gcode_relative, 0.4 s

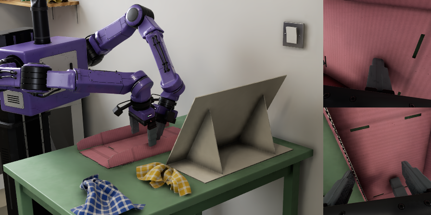R 522 -12 60, -12 22 -97, -93 31 19, 94. L 503 87 15, -13 -41 -90, 30 85 -43, 0. Base. Camera 1570 -1429 685, -54 79 -28, 83 56 -3

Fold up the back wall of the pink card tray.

T1 G91 G1 X-9.1 Y3.1 Z-8.1 A-0.9 B-2.9 C0.0 S94.0
T2 G91 G1 X0.4 Y-0.7 Z-0.9
